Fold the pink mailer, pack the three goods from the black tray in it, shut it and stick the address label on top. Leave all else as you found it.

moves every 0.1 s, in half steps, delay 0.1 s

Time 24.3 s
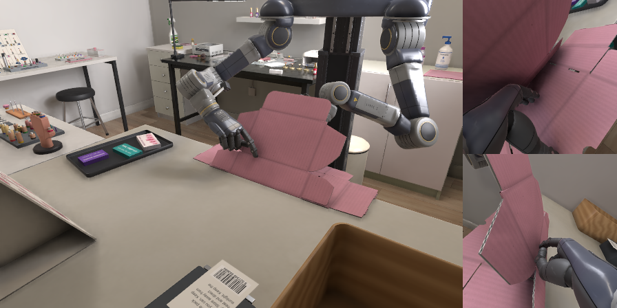C526 R501603462518598501569488429000t533578594i528609621m506540564r490537559l478538555e476572552 L541612459492600495584510553096t516512622i521394624m504396625r487393622l472396602e639598477

R476480491497492505500i502488503 L500518498t500481502i500511501m500514500r500512500
R458474480496492503500i501491502 L497518496i500512500m500514501r500512500
R443474470498496502500i500498500 L497518496t500486501i500512500m500515501r500512500l501506503
R432482476 L497518496t500493500i500512500m500515501r500505500l501509503
R422490490i500502499 L498520498t500493500i500507500m500514501r500505500
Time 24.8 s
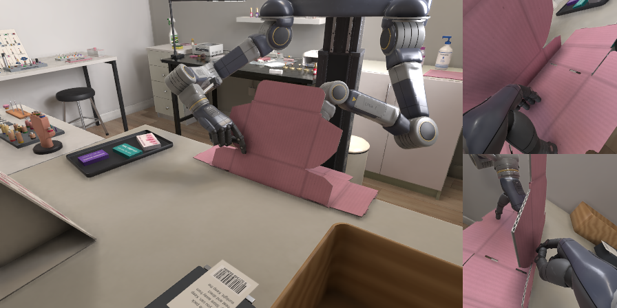C526 R492598458517599499572487432000t533578594i530597625m506540564r490537559l478538555e474567547 L540612459493600495584509554082t515501624i521406625m504402624r488409622l472405607e637597475

R421492510493500505500i500506499e488478502 L500520498i500507500r500503500
R423490528487498508500i499510498e486484528 L500518498t500492500m500506501
R430486547484502515500i499509498 L502498500m500506501
R443486563483506519500i499506498 L504476501m500506501
R481490574483508523500 L512470510499504504500t500493501
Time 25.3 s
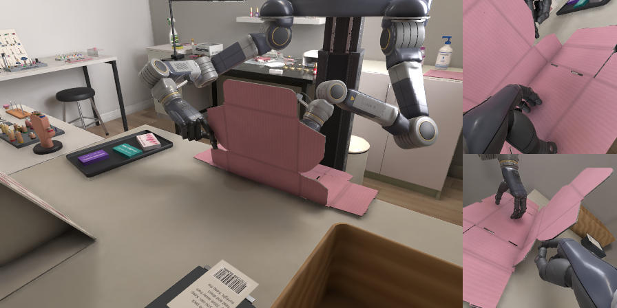C526 R471595462510599491573487433000t533579594i529607623m506540564r490537559l478538555e471563550 L540611458494600496584507554072t515498624i521414625m504407625r488415622l473413609e636596473

R526494575486510524500 L524478523496510511500m500505500e534512525
R561504566487508522500 L533486527492512515500t500487500i500506500m500503500e545520544
R575518551491504518500e539546571 L533488527492512515500t499499500i500501501e545524558
R576528521496502511500e534538539 L530490526494512513500m500501500e542522564
R576532492497500505500e526532508 L528490526494512513500i500497500e543518566
